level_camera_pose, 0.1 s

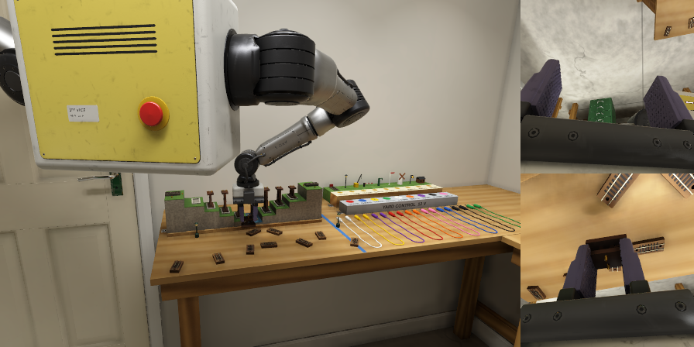R -39 362 923, 0 100 0, 99 0 11, 29. L -555 -158 906, 0 100 0, 99 0 -16, 94. Base. Camera 444, 0 24 97, 100 0 0
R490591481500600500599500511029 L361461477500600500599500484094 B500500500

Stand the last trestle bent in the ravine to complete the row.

R481583483500600500599500487000
